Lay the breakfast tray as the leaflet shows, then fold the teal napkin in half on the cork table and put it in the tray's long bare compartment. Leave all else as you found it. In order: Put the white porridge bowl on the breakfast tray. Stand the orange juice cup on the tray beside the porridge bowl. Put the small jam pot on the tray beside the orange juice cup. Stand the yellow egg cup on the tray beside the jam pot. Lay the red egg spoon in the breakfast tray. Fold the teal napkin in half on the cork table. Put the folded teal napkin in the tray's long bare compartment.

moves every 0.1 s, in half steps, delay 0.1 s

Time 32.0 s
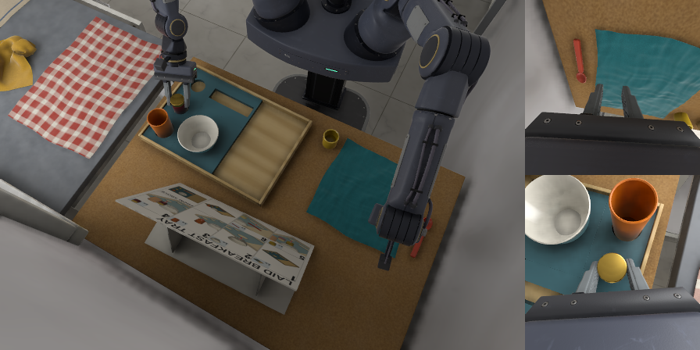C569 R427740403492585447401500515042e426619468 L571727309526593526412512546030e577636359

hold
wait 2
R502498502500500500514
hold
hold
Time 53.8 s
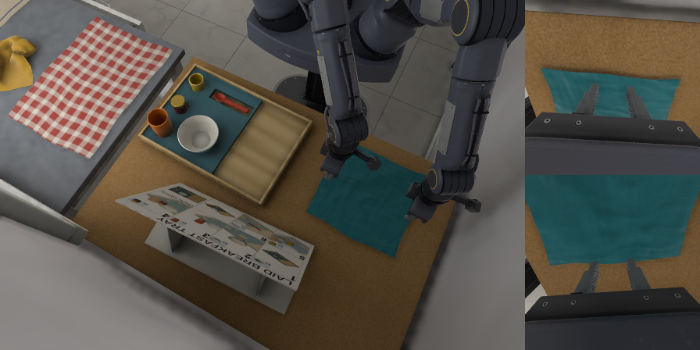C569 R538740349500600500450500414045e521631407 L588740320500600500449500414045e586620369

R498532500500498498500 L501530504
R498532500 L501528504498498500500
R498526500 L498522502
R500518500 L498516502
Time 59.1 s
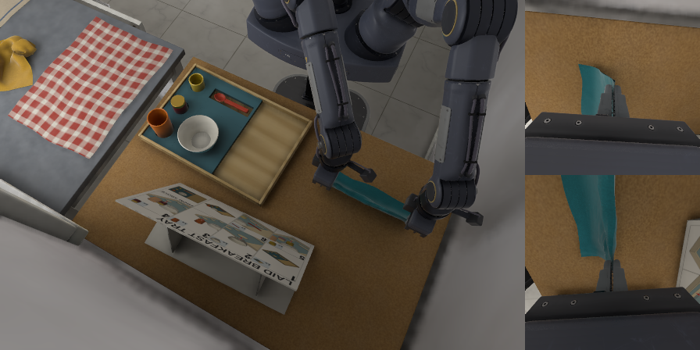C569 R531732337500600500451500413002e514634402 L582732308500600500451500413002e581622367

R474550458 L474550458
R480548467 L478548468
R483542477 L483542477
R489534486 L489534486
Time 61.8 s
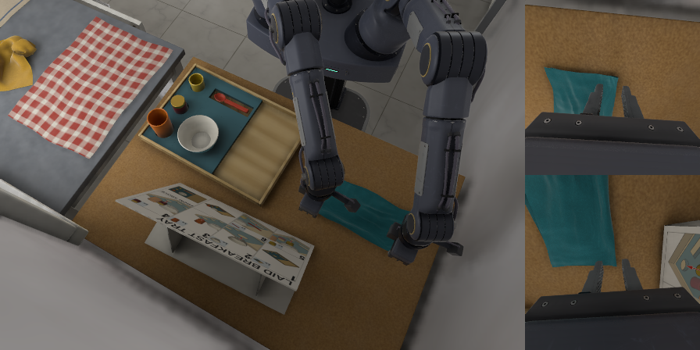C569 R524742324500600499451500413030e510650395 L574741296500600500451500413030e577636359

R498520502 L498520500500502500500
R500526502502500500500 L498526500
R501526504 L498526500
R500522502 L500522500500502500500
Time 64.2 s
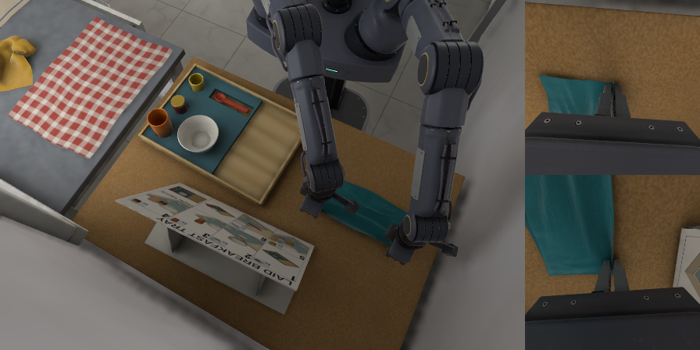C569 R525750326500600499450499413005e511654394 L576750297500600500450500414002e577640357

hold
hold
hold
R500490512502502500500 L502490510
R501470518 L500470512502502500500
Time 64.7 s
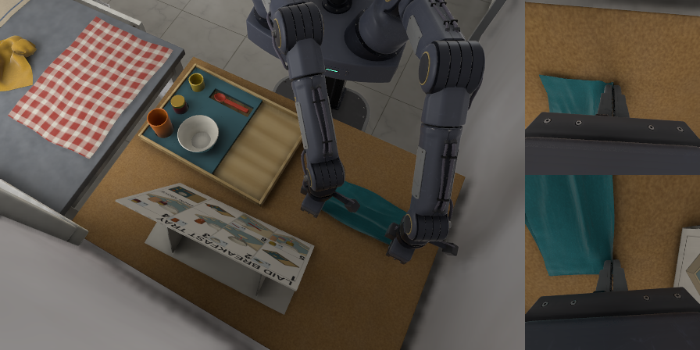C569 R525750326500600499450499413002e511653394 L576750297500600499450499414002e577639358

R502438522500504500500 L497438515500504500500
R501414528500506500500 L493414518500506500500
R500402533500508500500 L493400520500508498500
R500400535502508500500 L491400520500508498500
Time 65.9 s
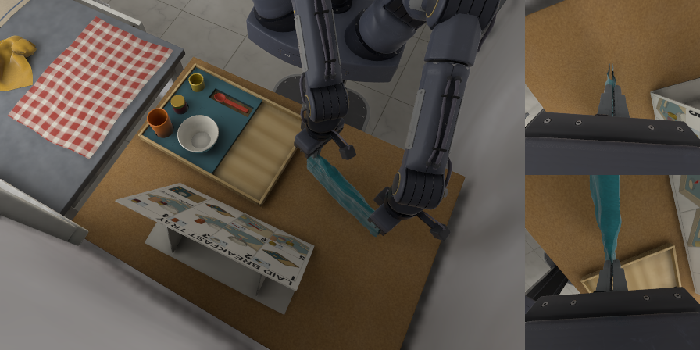C569 R523713351500600500421500439002e511613417 L558713305500600500420500439002e574617372

R493494562500550500500e516474540 L406494518500550502500
R497494560502550500500 L400494523500550502500
R498494553502550500500 L401494526498550500500
R499494549500550502500 L400494531498550500500
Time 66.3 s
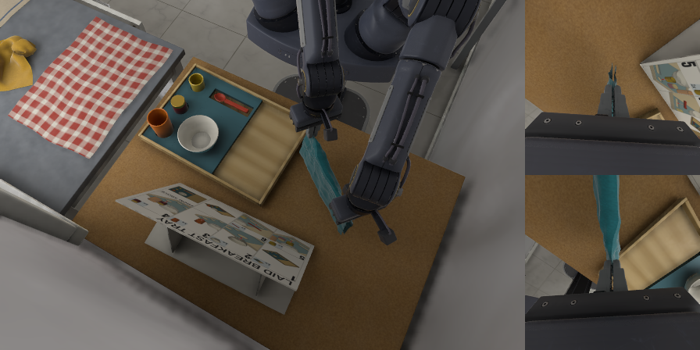C569 R522712364500600500404500471002e513606427 L538712309499600501404500471002e567619372

R500496545500550502500 L401496535500550500500
R502496542500550502500 L398498541500550502500
R501500540502550500500 L399500549500550502500
R503504540500550500500 L405504558498550500500
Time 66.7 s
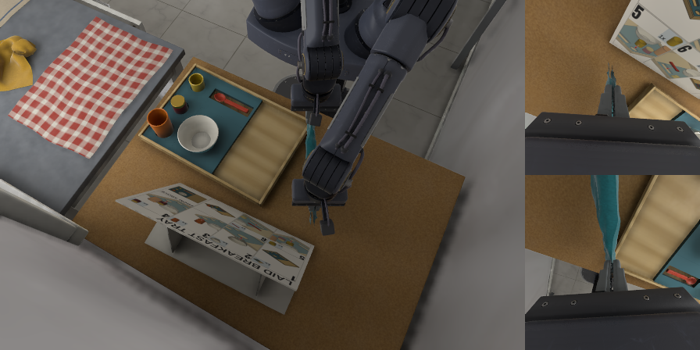C569 R522711373499600501400499506002e517603434 L518712315499600501400499506002e559621374

R504514542500550500500 L407512568500552500500
R504520542500548502500 L414520573500548500500
R493526538500536500500e522504510 L425528565500536502500
R478532537500524500500e508504501 L431532558500524502500
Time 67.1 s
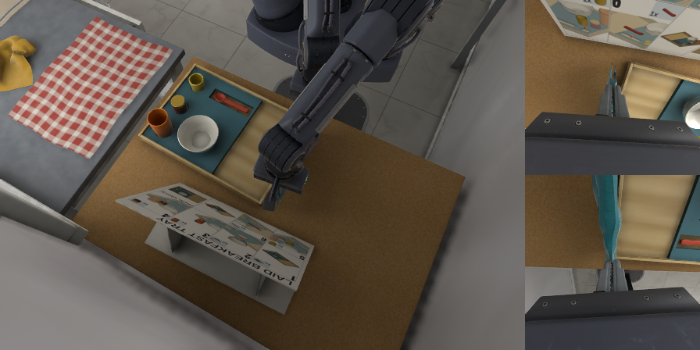C569 R522714381499600501408499540002e521602438 L499714328500600501409499540002e550622377

R458536536500512500500e488500492 L435534547500512500500
R446536538500506500500e475498484 L433534543498506500500
R438538540 L432538541
R437540542 L436540540
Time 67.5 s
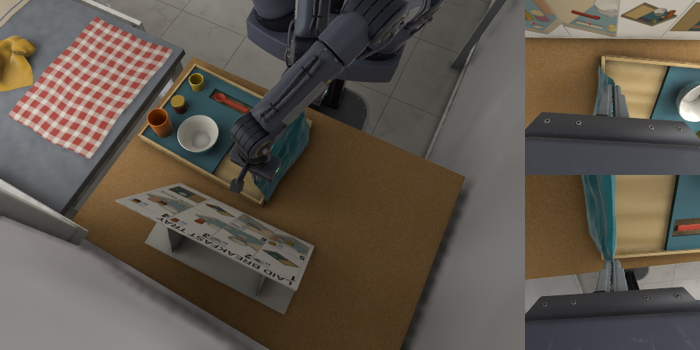C569 R515721388499600501414499551002e520602438 L485722338500600501414499551002e541627379

R439546542 L440548538
R444550539 L445552535
R449556534 L449556532
R457558530 L456556528
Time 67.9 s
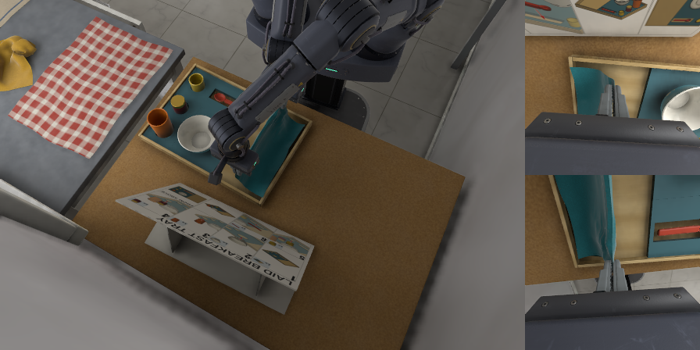C569 R502730396499600501414499551002e512603432 L472731346500600501414499551002e531635382

R468554524 L466552523
R475548519 L475546517
R484540513 L484538511
R490530510500502500524 L489528508500500500524
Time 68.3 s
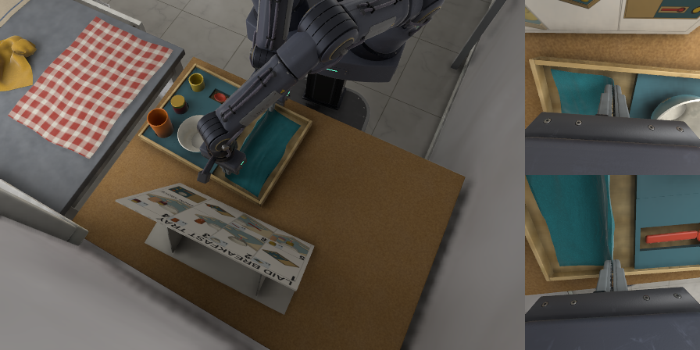C569 R495741400499600501414499551002e504608421 L465742350500600501414499551002e524644383

R497516507 L495516505
hold
R502500502
hold
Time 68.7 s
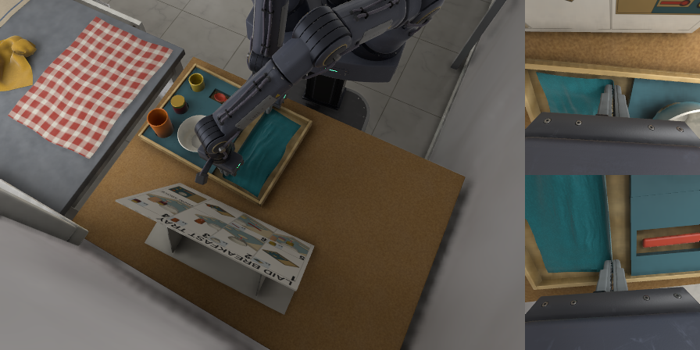C569 R493746401499600501414499552004e502611417 L463746351500600501414499551007e522647384

L502500502
R500496500 L500498502
R497488505 L497490505
R491480508 L491480508
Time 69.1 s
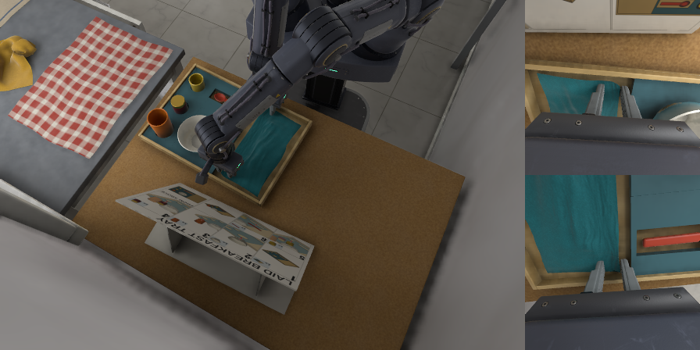C569 R493746401499600501414499552026e502611417 L463746351500600501414499551026e522648384

R488472510 L486472511
R487464508500500500529 L488464510500500502529
R500444500 L500442502
R517422491 L517420491
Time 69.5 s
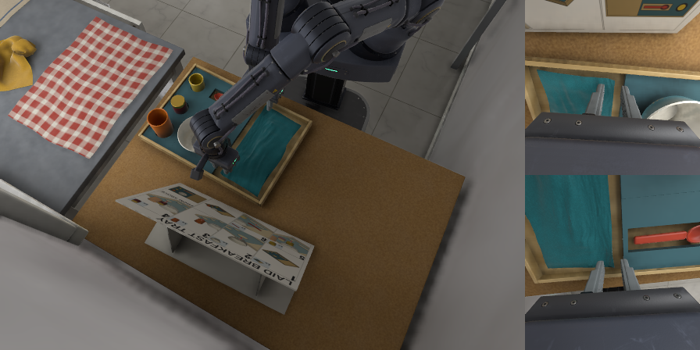C569 R491740403500600501414499552026e500606422 L460741353500600501414499551026e522645385

R531410482 L531408482
R539414479 L539412479
R533434480e532482553 L535434481
R522458486 L522458488
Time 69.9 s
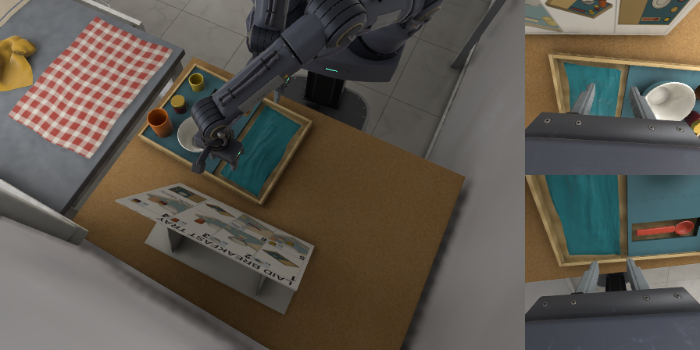C569 R496724400500600501414499552051e507598438 L465724350499600501414499551055e528634385

R511480494 L511482496
L504492499
hold
hold
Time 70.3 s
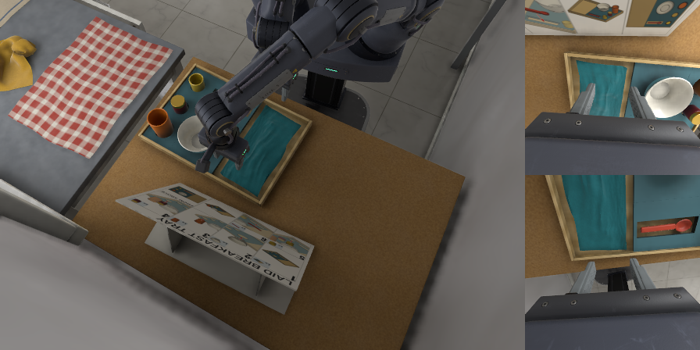C569 R498718398499600501414499552055e510597443 L468719348499600501414499551055e531630385

hold
hold
R502500502 L502500502
R504500501
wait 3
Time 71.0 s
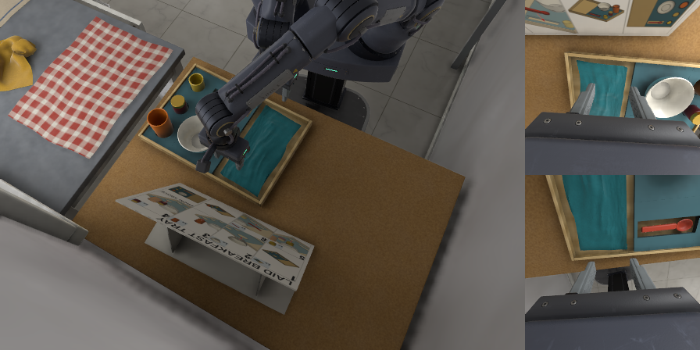C569 R499718398499600501414499552055e510597443 L469719348499600501414499551055e531630385

hold
hold
hold
hold
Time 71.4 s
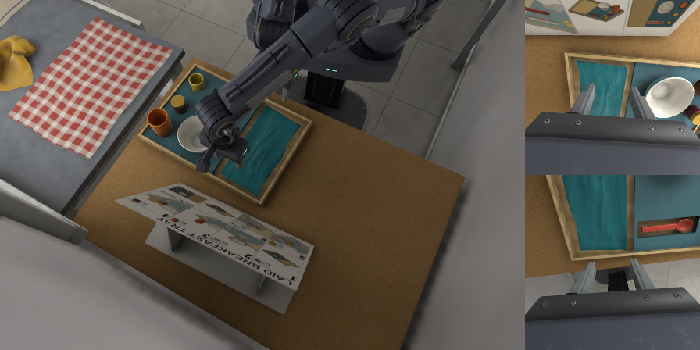C569 R499718398499600501414499552055e510597443 L469719348499600501414499551055e531630385

hold
hold
hold
hold
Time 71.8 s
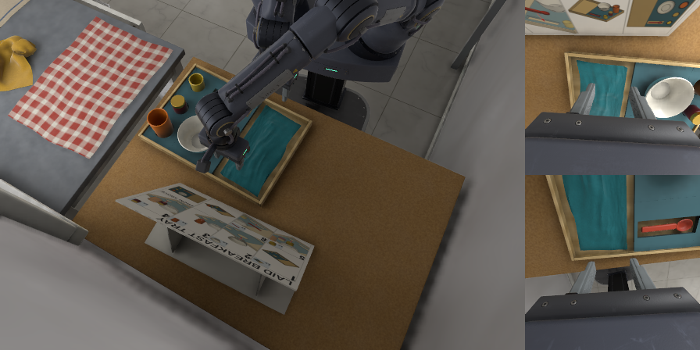C569 R499718398499600501414499552055e510597443 L469719348499600501414499551055e531630385

done
